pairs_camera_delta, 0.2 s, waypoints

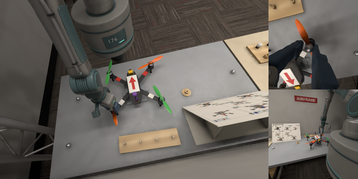R -121 87 616, 12 45 89, -92 -28 27, 31. Base. Camera 684, -12 -45 -89

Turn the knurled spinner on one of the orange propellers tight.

position x=+0 y=+2 z=-1 rotation rx=-1.5 ry=-4.1 rz=-7.8 | base forward=+0 left=+0 turn_left=+0.0
